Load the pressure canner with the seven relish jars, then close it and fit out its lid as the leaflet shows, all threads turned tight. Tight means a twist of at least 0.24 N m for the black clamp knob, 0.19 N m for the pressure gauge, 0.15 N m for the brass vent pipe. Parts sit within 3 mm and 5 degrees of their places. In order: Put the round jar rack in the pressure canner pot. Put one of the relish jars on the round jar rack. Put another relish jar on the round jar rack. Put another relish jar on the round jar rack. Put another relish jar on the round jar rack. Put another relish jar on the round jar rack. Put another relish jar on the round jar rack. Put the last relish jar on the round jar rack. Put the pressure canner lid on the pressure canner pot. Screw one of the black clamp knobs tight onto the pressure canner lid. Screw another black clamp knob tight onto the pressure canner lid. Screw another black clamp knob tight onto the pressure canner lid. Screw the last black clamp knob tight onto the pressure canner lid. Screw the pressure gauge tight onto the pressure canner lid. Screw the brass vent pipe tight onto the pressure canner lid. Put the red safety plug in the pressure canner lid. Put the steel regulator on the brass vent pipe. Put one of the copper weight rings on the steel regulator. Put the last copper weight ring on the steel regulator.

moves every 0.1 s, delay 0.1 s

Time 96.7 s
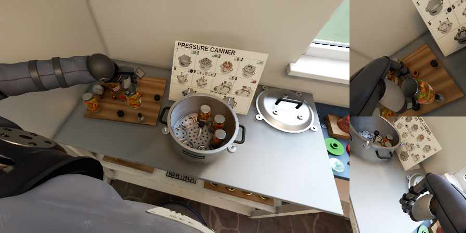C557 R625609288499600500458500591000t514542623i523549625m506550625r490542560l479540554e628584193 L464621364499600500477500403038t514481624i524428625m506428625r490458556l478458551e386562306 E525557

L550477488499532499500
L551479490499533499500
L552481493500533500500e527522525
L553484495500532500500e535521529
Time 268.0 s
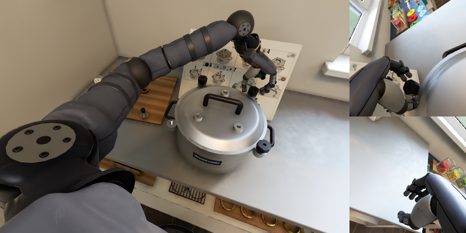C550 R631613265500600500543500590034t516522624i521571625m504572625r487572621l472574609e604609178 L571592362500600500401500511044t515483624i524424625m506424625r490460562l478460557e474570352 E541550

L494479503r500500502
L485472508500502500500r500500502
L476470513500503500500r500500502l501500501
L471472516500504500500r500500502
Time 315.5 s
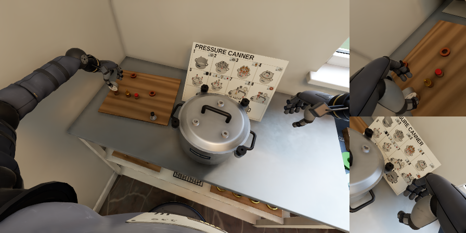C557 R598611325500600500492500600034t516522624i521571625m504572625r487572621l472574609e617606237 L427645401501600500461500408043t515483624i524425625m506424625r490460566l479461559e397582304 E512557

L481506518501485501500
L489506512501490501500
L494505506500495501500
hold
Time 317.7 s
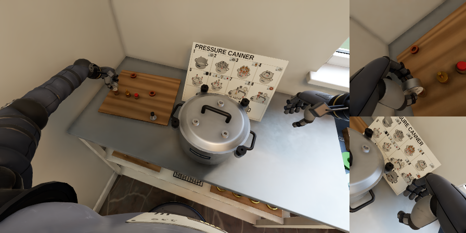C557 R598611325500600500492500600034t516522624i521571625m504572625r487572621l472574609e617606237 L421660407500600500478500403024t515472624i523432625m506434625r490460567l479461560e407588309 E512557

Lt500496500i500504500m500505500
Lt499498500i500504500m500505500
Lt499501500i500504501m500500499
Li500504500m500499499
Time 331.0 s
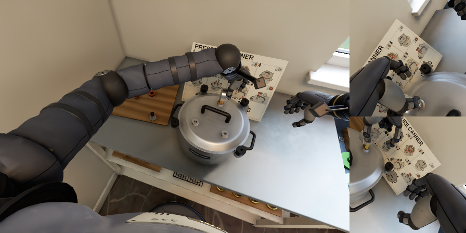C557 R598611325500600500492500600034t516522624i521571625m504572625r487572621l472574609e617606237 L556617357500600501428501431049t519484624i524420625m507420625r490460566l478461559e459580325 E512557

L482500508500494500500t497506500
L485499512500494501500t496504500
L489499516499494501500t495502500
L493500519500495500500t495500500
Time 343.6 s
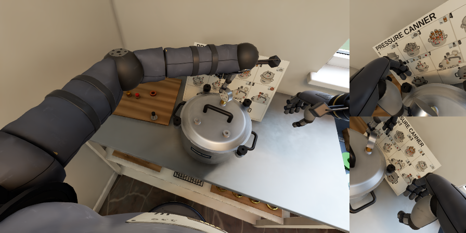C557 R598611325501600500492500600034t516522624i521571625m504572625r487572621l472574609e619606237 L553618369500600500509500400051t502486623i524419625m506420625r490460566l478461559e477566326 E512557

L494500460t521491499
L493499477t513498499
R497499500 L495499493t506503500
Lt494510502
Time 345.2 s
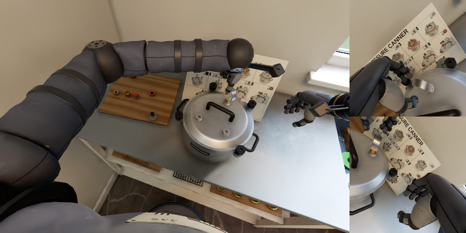C557 R598611325500600500492500600034t516522624i521571625m504572625r487572621l472574609e617606237 L553609358499600500455500411039t515480624i524426625m506426626r490460566l479461560e460562330 E512557

L506500502499537499500e489497502
L505500502500532499500e493503500
L505499501500527499500e498504499
L503505501500519500500e502505499
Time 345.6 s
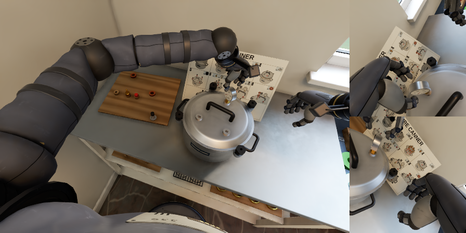C557 R598611325500600500492500600034t516522624i521571625m504572625r487572621l472574609e617606237 L555609359500600500415500447039t515481624i524426625m506426626r490460566l479461559e455562331 E512557

L501515500500511500500e501509498
L500522500500505500500e502511498
R500500500 L500522500
L500517500
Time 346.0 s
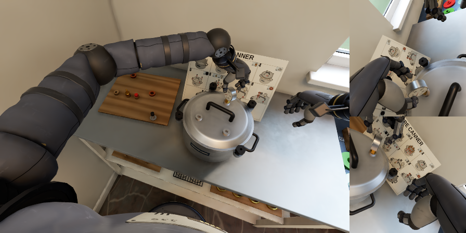C557 R598611325500600500492500600034t516522624i521571625m504572625r487572621l472574609e617606237 L556616359500600500407500464039t515481624i524426625m506426626r490460566l479461559e456566330 E512557

hold
hold
hold
L500500499
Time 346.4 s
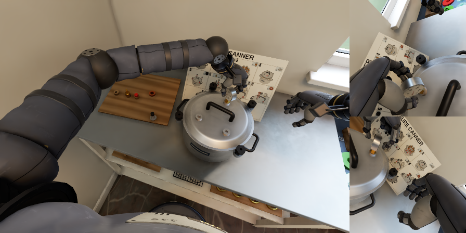C557 R598611325500600500492500600034t516522624i521571625m504572625r487572621l472574609e617606237 L556619359500600500407500464039t515481624i524426625m506426626r490460566l479461559e456567330 E512557

Lt500496500i500504500m500505499
L500500499500499500500t500495500
L501500499500498500500i500504500m500505500
Lt500496500i500504500m500504500
Lt500497500i500504500m500504500
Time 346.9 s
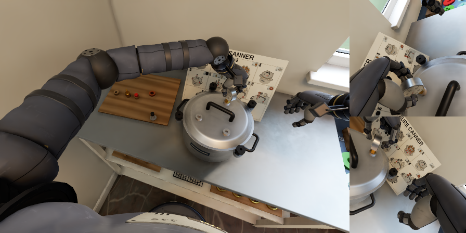C557 R598611325500600500492500600034t516522624i521571625m504572625r487572621l472574609e617606237 L556619359500600500407500463031t515476624i524430625m506430625r490460566l479461559e456567330 E512557

Lt500497500i500504500m500505500
Lt500497500i500504500m500504500
Lt500496500i500504500m500504500
Lt500496500i500505500m500505500
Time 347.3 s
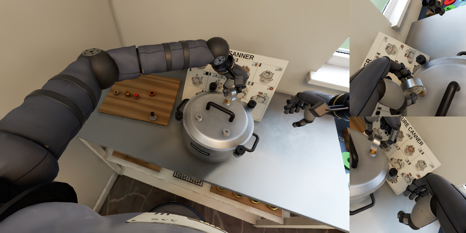C557 R598611325500600500492500600034t516522624i521571625m504572625r487572621l472574609e617606237 L556619359500600500407500463021t515472624i524436625m506436625r490460566l479461559e457567330 E512557

L500499500500498500500t500496500i500505500m500499500
L499500500500496500500t500499500i500499500m500499500
L499500500500492500500t501485495i499507497m500508496r500500498l500500499
L499500500500489500500t503469487i497515494m499516493r500500497l500500497
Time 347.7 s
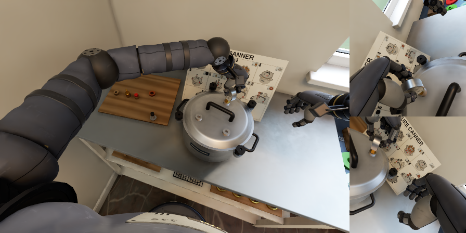C557 R598611325500600500492500600034t516522624i521571625m504572625r487572621l472574609e617606237 L556619359500600500409500459018t515470624i524437626m506436625r490460566l479461559e456567330 E512557

L500500500500485500500t505460479i496522491m499522489r500500497
L500499500500482500500r500500497l501499497
L499499501500479500500m498523489r500500497
L499499501500476500500t510461479i498519492r500500497l501499498
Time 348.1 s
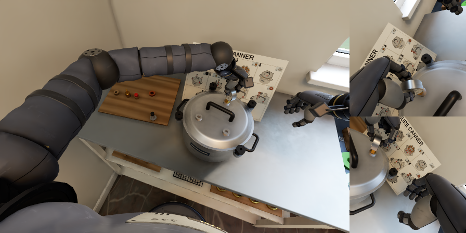C557 R598611325500600500492500600034t516522624i521571625m504572625r487572621l472574609e617606237 L557619358500600500421500439013t511467623i522441625m508437625r490460562l479460556e458567330 E512557

L499499501500473500500i498518492m496523488r500500497l500500498
L499499500500472500500e516499498
L498499501500471501500t515461478i496515493m494526486r500499497l500500498
L497500502500470501500
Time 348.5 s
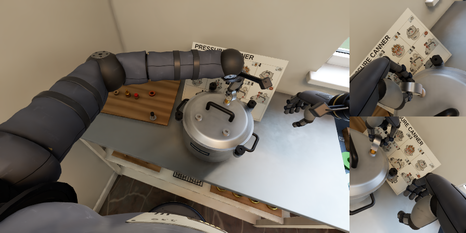C557 R598611325500600500492500600034t516522624i521571625m504572625r487572621l472574609e617606237 L557619358501600500445500417012t507467623i524443624m506435626r490460559l479460554e462568329 E512557

L497500501500470500500t516460478m500524487l500499498
L498500500500472500500i497519492m499521488r499499499
L500500500500475501500t507461479m499520489
L501500499500479501500i498523491m501517491r500499499l500499499e520497494
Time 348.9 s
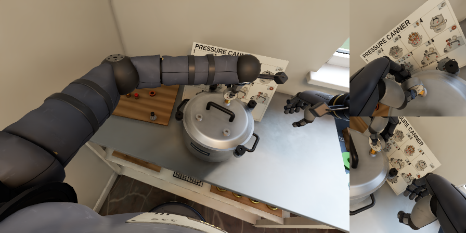C557 R598611325500600500492500600034t516522624i521571625m504572625r487572621l472574609e617606237 L557619359501600500489500401012t520468624i521438625m503442624r490459557l478459551e473569326 E512557

L501500499500488500500
Lt501461479i500523490r500499499
Lt501461479m504514493
L501500499
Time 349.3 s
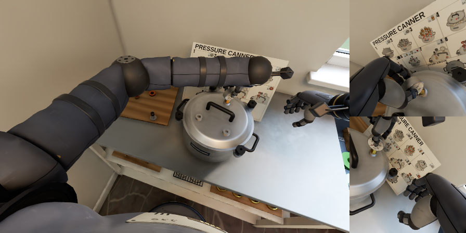C557 R598611325500600500492500600034t516522624i521571625m504572625r487572621l472574609e617606237 L556619359500600501504501400012t521468624i526439625m501443624r490458556l478458551e476568325 E512557

Lt499468486i493516493m502512494
Lt500488497i494505499m496507498
Lt502501500i499498500m495503499
Lt503502500i501497500m497501499
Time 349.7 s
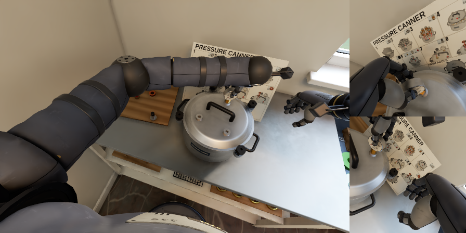C557 R598611325500600500492500600034t516522624i521571625m504572625r487572621l472574609e617606237 L556619359500600501504501400015t518470624i526439625m503440625r490457556l478458551e476568325 E512557

Lt503502499i501496500m498499499
Lt501503499i500495500m498498499
Lt498511500i499489500m500487500r500501504l500502504
Lt496515500i498485500m502478500l500501503
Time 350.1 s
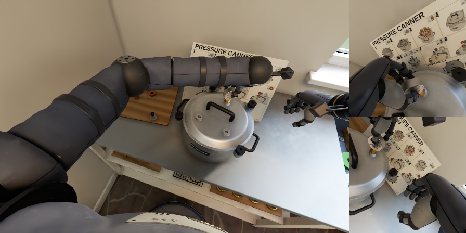C557 R598611325500600500492500600034t516522624i521571625m504572625r487572621l472574609e617606237 L556619359500600500503500400021t521472623i527435625m500438624r490457556l478458551e476568325 E512557

Lt496512501i497488500m505482501r500502507l501502506
Lt497506501m505493501l500500503
Lr500500504l500500503
Lt499500500r500500502l500500502
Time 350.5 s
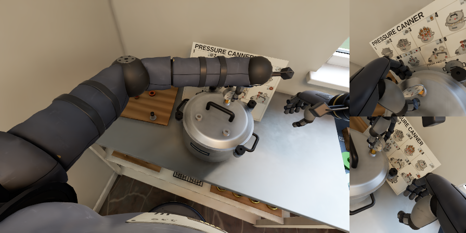C557 R598611325500600500492500600034t516522624i521571625m504572625r487572621l472574609e617606237 L556619359500600500503500400052t516487625i524420625m505418625r490460563l478460557e476568325 E512557

Lm501501500r500500502
hold
L500500501t499500500r500500501l501500501
L500499502
Ll500501501
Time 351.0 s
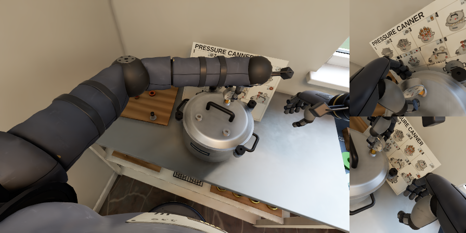C557 R598611325500600500492500600034t516522624i521571625m504572625r487572621l472574609e617606237 L556619359500600500503500400052t515487624i524420625m506419625r490460566l479460559e476568325 E512557

L501498502l500501501
L502499502
L502498503
L501498503
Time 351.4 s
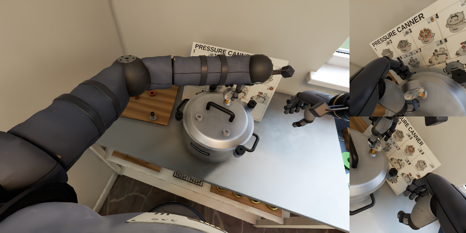C557 R598611325500600500492500600034t516522624i521571625m504572625r487572621l472574609e617606237 L557618360500600500503500400052t515487625i524420625m506419625r490460566l479461560e477568325 E512557

L501498503
L502499504
L508499506500504500500
L513499509500507500500
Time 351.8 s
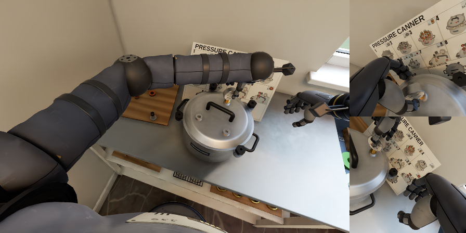C557 R598611325500600500492500600034t516522624i521571625m504572625r487572621l472574609e617606237 L558618362500600500503500400052t515487625i524420625m506419625r490460566l479461560e478568325 E512557

L513500512500509500500
L510500514500510500500
L504499517500509500500
L499500518500509500500t501496500
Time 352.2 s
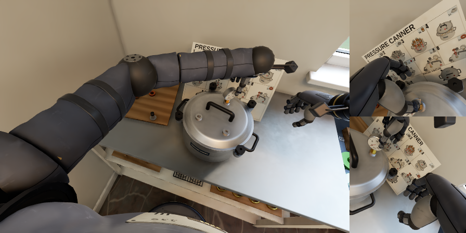C557 R598611325500600500492500600034t516522624i521571625m504572625r487572621l472574609e617606237 L563618368500600500488500401055t515490625i524420625m506419625r490460566l479461560e481566324 E512557

L494500517501509500500t500495500
L489500514501509500500
L485500508500510500500t498495499
L483500503500510500500t496497499
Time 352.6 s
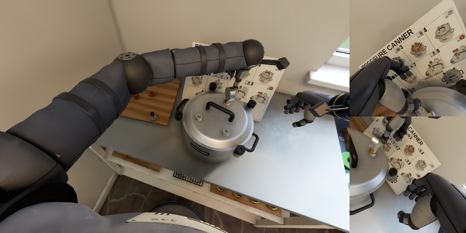C557 R598611325500600500492500600034t516522624i521571625m504572625r487572621l472574609e617606237 L560617373500600500474500403050t518484624i524420625m506419625r490460566l479461560e475566326 E512557

L483500497500510499500
L485501491500510499500t495503500e474500507
L488501485500509500500
L493500482500509500500t497506500
